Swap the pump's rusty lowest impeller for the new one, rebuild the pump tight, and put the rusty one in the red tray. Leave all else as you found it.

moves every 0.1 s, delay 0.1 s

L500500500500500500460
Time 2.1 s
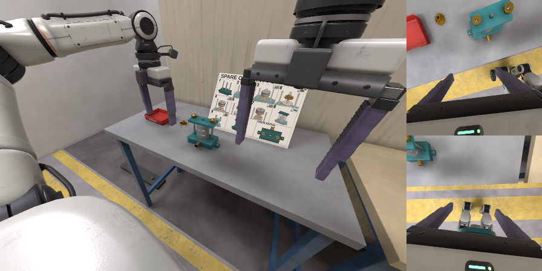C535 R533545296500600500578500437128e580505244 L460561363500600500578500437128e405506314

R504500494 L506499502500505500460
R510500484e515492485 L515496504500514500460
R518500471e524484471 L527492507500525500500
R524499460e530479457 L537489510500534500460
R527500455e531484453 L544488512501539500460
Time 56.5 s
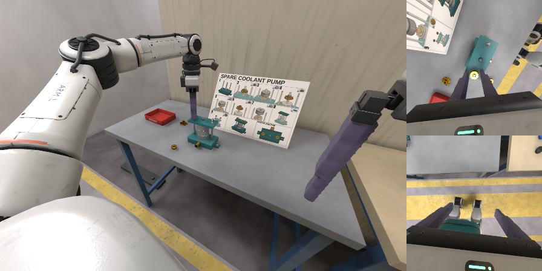C535 R551545266500600500578500437128e602499215 L490571388500600500495500400034e440512332

L500500500501555500500
L500500500501554500500
L500500500500554500500
L500500501500555500500
L500500500500555500500e502495498
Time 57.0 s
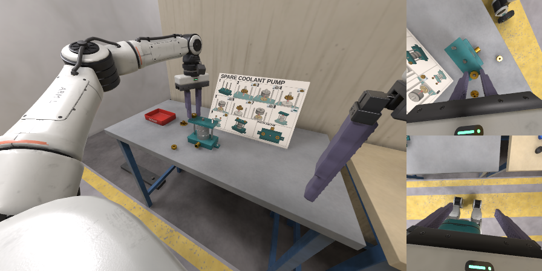C535 R551545266500600500578500437128e602499215 L490571388500600500407500463034e439514333

L500500500500551500480
L500499500500535500500
L500500500500516500500
L500501500500505500500
hold
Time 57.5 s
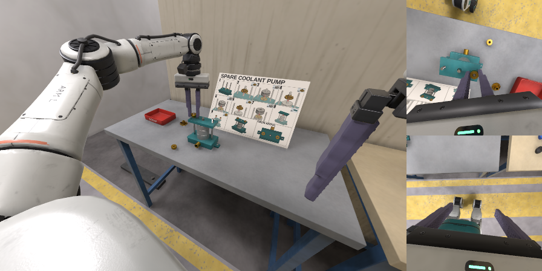C535 R551545266500600500578500437128e602499215 L490571388500600500401500516024e440512333

hold
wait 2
L500501500500477500500
L500500500500454500500
L500500500500446500500
L500500500500445500500
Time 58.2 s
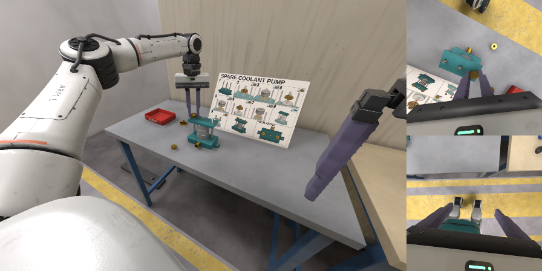C535 R551545266500600500578500437128e602499215 L490571388500600500402500483024e440511332

L500501500500445500500
L500501500500445500500
L500501500500445500500
L500501500500445500500
L500501500500446500500
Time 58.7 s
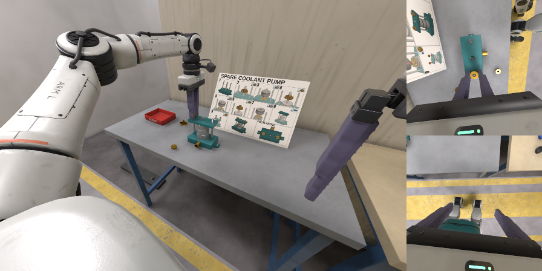C535 R551545266500600500578500437128e602499215 L490571388500600500465500406024e441509331

L500501500500446500500
L500501500500445500500
L500500500500445500500
L500500500500445500500
L500500500500445500500
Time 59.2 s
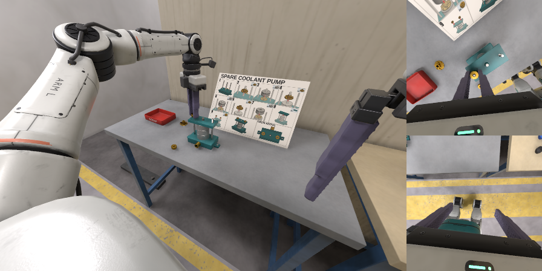C535 R551545266500600500578500437128e602499215 L490570388500600500570500429024e442506330

L500500500500445500500
L500500500500445500500
L500501500500445500500
L500501500500445500500e501498499
L500501500500445500500
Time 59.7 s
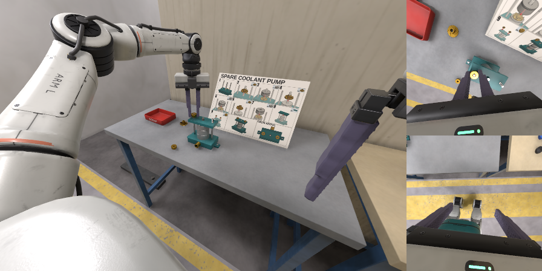C535 R551545266500600500578500437128e602499215 L490570388500600500599500514024e443503329

L500501500500446500500e499502501
L500501500500446500500
L500501500500445499500
L500501500500445500500e499501501
L500500500500445500500
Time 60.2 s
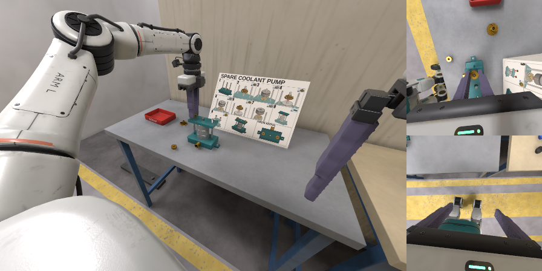C535 R551545266500600500578500437128e602499215 L490570388500600500538500592024e444503329

L500500500500445499500
L500500500500448500514
L500501500500465500510
hold
L500500500500517500500
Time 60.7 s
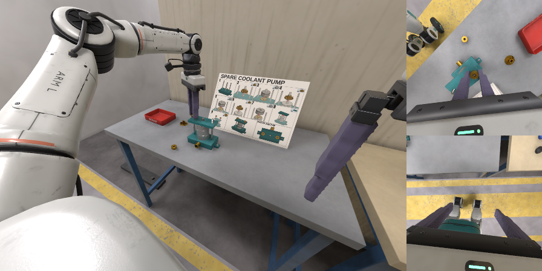C535 R551545266500600500578500437128e602499215 L490571388500600500449500586038e445502328

L500499500500541500500
L500500500500551500500
L500500500500553500500
L500500500500553500500
L500500500500553500500
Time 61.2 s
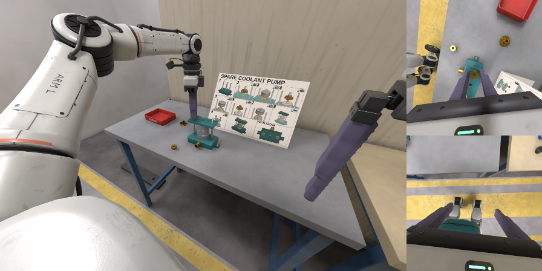C535 R551545266500600500578500437128e602499215 L490571388500600500515500599034e443504329

L500500500500553500500
L500500500500553500500
L500500500500553500500
L500500500500553500500
L500500500500552500500
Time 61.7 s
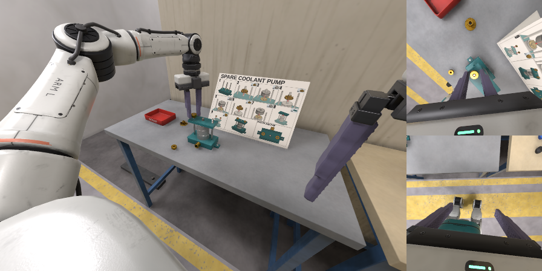C535 R551545266500600500578500437128e602499215 L490571388500600500592500540034e441507330

L500500501500552500500
L500500500500553501500
L500501500500553501500
L500500500500553500500
L500500500500553500500
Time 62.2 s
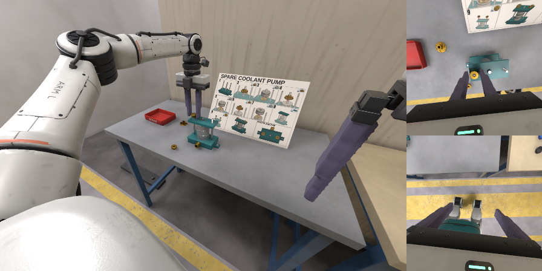C535 R551545266500600500578500437128e602499215 L490571388500600500583500445034e441509332

L500500500500553500500
L500500500500553500500
L500500500500552500500
L500500500500552500500
L500500500500553500500
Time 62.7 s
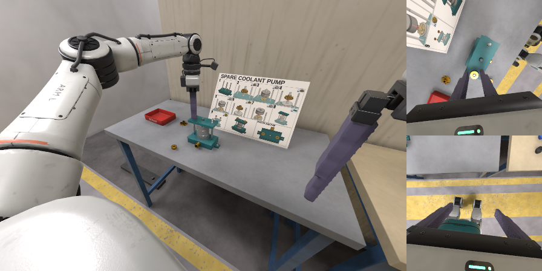C535 R551545266500600500578500437128e602499215 L490571388500600500499500400034e440511332

L500500500500553500500
L500500500500553500500e499499498
L500500500500553500500
L501500500500553500500
L500500500500549500480
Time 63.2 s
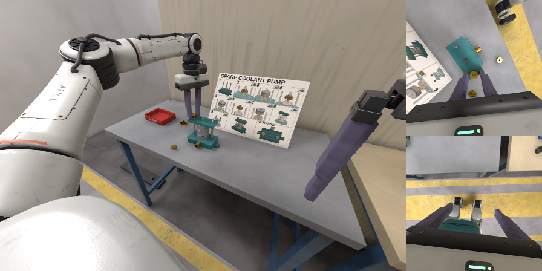C535 R551545266500600500578500437128e602499215 L490571388500600500410500456034e440512333

L500500500500533499500
L500500500500516499500
L500500500500506500500
hold
hold
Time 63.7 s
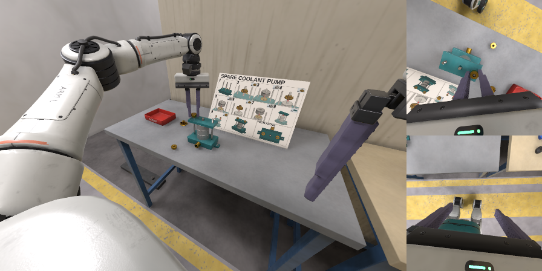C535 R551545266500600500578500437128e602499215 L490571388500600500400500498024e440513333

hold
hold
L500500500500477500500
L500500500500455500500
L500500500500448500500
L500500500500448500500
